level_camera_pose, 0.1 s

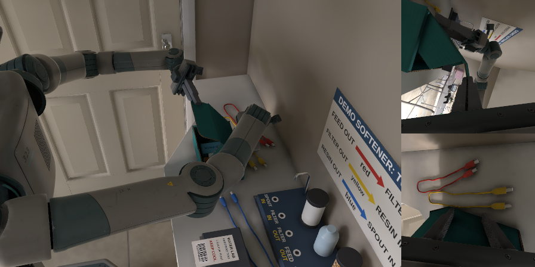R 134 924 923, -9 88 46, 16 47 -87, 72. L -17 771 970, 33 8 -94, 43 -90 8, 2. Base. Camera 978, 0 68 73, 100 0 0
R534731481491588546516547413072 L496693492533508406543410508002 B500500500

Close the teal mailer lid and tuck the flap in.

L495696492535502406511401502000
